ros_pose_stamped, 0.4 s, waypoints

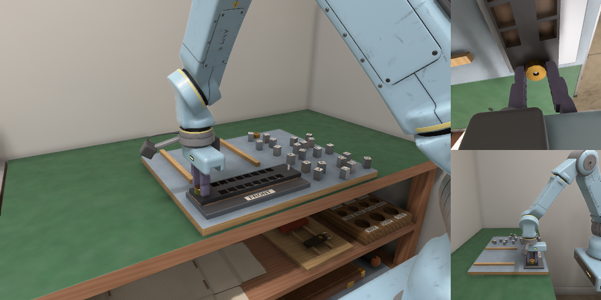R 491 154 60, 0 0 -100, -100 0 0, 25. Camera -37 391 363, 81 -46 -37, -50 -87 0
pose: {position: {x: 0.4910, y: 0.1537, z: 0.0604}, orientation: {x: -0.707, y: 0.707, z: -0.001, w: 0.001}}
gripper: {position: 0.0245}

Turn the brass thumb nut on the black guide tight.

pose: {position: {x: 0.4903, y: 0.1474, z: 0.0606}, orientation: {x: -0.512, y: 0.859, z: -0.003, w: 0.001}}
gripper: {position: 0.0395}
